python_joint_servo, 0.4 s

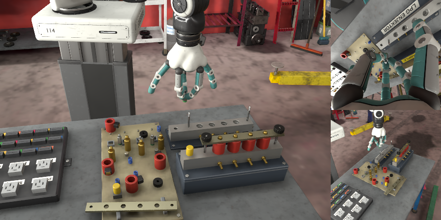R joints -52 26 114 0 39 40, 351 381 1029, 0 0 -100, 98 21 0, 7, tips 0 -11 146, 89 -29 145, 7 10 146, -7 9 146, -90 -29 145. Torso joints 804. Camera 1068 368 1477, -81 -5 -58, -6 100 1
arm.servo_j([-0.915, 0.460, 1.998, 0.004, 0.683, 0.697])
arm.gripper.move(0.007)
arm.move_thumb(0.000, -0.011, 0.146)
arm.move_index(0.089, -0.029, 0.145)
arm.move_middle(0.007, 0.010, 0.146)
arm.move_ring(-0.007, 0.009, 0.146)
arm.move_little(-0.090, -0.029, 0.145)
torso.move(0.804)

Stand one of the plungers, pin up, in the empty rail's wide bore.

arm.servo_j([-0.992, 0.643, 1.895, 0.012, 0.598, 0.733])
arm.gripper.move(0.000)
arm.move_thumb(0.000, -0.003, 0.142)
arm.move_middle(0.003, 0.003, 0.143)
arm.move_ring(-0.002, 0.004, 0.143)
arm.move_little(-0.089, -0.029, 0.145)
